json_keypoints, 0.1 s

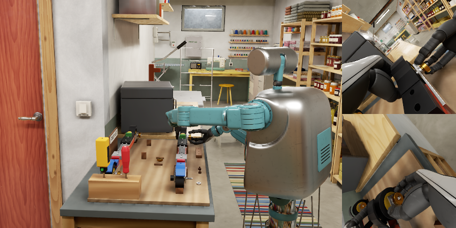R 603 -129 951, 81 58 1, 30 -41 -86, 35, tips 14 21 124, 24 72 125, 6 71 124. L 661 -83 951, 20 -28 -94, -54 77 -34, 7, tips 15 -32 124, 16 -63 126, 7 -46 62. Base. Camera -526 1469 1495, 61 -76 -21, -78 -63 1
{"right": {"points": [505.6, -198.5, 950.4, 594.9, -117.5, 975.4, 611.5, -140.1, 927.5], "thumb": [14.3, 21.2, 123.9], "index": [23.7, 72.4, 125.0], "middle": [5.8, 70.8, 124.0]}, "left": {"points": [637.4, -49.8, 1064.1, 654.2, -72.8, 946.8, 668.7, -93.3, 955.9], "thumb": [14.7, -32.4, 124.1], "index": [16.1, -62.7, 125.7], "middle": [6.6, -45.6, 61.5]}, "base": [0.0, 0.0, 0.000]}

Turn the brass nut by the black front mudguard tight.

{"right": {"points": [504.2, -201.3, 941.9, 591.0, -116.5, 966.1, 612.6, -146.5, 918.4], "thumb": [14.4, 20.7, 123.6], "index": [23.7, 72.3, 125.1], "middle": [4.2, 81.7, 124.8]}, "left": {"points": [638.0, -50.8, 1063.3, 656.6, -76.3, 947.1, 667.5, -91.6, 953.9], "thumb": [15.7, -47.9, 119.1], "index": [18.5, -44.4, 119.1], "middle": [6.6, -45.4, 61.7]}, "base": [-0.1, 0.1, 0.000]}
